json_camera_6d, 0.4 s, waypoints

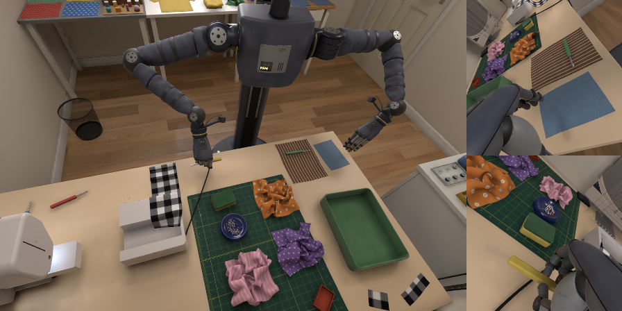R -115 35 1012, -8 59 81, 29 79 -54, 3, tips 18 34 106, 19 58 108, 7 45 63, -10 43 56, -22 42 51. L 594 -67 1126, -8 58 81, 86 -36 35, 96, tips 15 12 123, 21 -106 124, 4 -106 125, -13 -107 122, -28 -104 102. Base. Camera 1677, 8 -58 -81
{"right": {"position": [-0.115, 0.035, 1.012], "rotation": [0.953, -0.197, 0.232, 0.295, 0.786, -0.543], "gripper": 0.003, "thumb": [0.018, 0.034, 0.106], "index": [0.019, 0.058, 0.108], "middle": [0.007, 0.045, 0.063], "ring": [-0.010, 0.043, 0.056], "little": [-0.022, 0.042, 0.051]}, "left": {"position": [0.594, -0.067, 1.126], "rotation": [-0.496, -0.726, 0.477, 0.865, -0.363, 0.347], "gripper": 0.096, "thumb": [0.015, 0.012, 0.123], "index": [0.021, -0.106, 0.124], "middle": [0.004, -0.106, 0.125], "ring": [-0.013, -0.107, 0.122], "little": [-0.028, -0.104, 0.102]}, "base": [0.000, 0.000, 0.000]}

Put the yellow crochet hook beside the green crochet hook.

{"right": {"position": [0.038, 0.010, 1.051], "rotation": [0.958, -0.182, 0.220, 0.276, 0.790, -0.548], "gripper": 0.000, "thumb": [0.018, 0.037, 0.104], "index": [0.019, 0.053, 0.106], "middle": [0.007, 0.044, 0.063], "ring": [-0.010, 0.043, 0.056], "little": [-0.021, 0.041, 0.051]}, "left": {"position": [0.594, -0.067, 1.126], "rotation": [-0.496, -0.726, 0.476, 0.865, -0.363, 0.347], "gripper": 0.096, "thumb": [0.015, 0.012, 0.123], "index": [0.021, -0.106, 0.124], "middle": [0.004, -0.106, 0.125], "ring": [-0.013, -0.107, 0.122], "little": [-0.028, -0.104, 0.102]}, "base": [0.000, 0.000, 0.000]}
